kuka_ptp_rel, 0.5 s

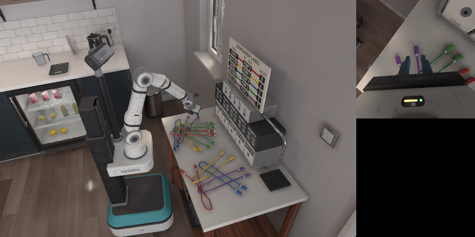R joints -19 14 123 39 24 -66, 512 212 849, 28 36 -89, 78 -62 -1, 29. Torso joints 347. Base. Camera 279 -1244 1997, 6 78 -63, 99 -12 -6

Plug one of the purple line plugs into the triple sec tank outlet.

PTP_REL {A1 -3.29, A2 7.96, A3 -8.29, A4 -17.33, A5 5.66, A6 16.74}
